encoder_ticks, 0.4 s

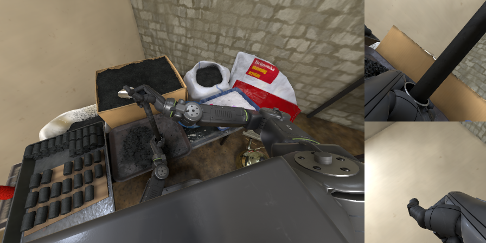R joints 45 41 -68 129 131 16 -3, 404 66 418, -12 99 6, 92 9 38, 0, tips 51 56 84, 17 35 53, 5 32 56, -8 26 53, -19 22 62. L joints -16 -1 -30 90 60 26 18, 445 -7 87, 73 -68 -11, -69 -72 -6, 0, tips 14 -32 102, 17 -44 104, 3 -41 103, -10 -42 102, -24 -50 92. Torso joints 475. Base. Camera 120 -22 682, 53 -16 -84, -29 -96 0
2557,2514,1278,3512,3535,2227,2013,0,51,56,84,17,35,53,5,32,56,-8,26,53,-19,22,62,1872,2034,1711,3070,2728,2345,2255,0,14,-32,102,17,-44,104,3,-41,103,-10,-42,102,-24,-50,92,475,0,0,2048

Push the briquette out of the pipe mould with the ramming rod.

2448,2488,1347,3478,3433,2158,2040,0,50,56,84,17,36,53,4,34,50,-7,27,53,-19,22,62,1893,2046,1692,3028,2726,2375,2284,0,14,-47,97,17,-36,101,4,-42,103,-10,-41,102,-23,-48,92,475,0,0,2048
